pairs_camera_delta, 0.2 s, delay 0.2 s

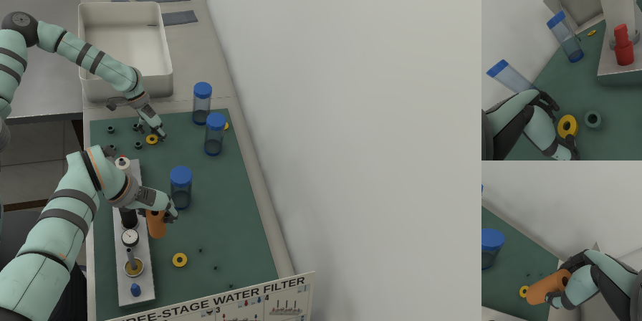R -180 116 783, -13 56 82, 99 11 8, 32, tips 13 16 104, 17 60 105, 3 61 105. L -289 -73 1181, -20 67 71, -90 -42 14, 31, tips 13 -9 91, 13 -69 91, 5 -37 62. Base. Camera 985, 14 -57 -81

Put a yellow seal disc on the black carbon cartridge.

R: position x=-50 y=+25 z=-39 rotation rx=-0.5 ry=-0.3 rz=+0.6 grip=-15 thumb thumb_x=+1 thumb_y=+13 thumb_z=-2 index index_x=+0 index_y=-7 index_z=-1 middle middle_x=+0 middle_y=-4 middle_z=-1 | L: position x=+1 y=+0 z=+0 rotation rx=+0.0 ry=-0.1 rz=-0.1 grip=+1 thumb thumb_x=+0 thumb_y=+0 thumb_z=+0 index index_x=+0 index_y=+0 index_z=+0 middle middle_x=+0 middle_y=+0 middle_z=+0 | base forward=+0 left=+0 turn_left=+0.0
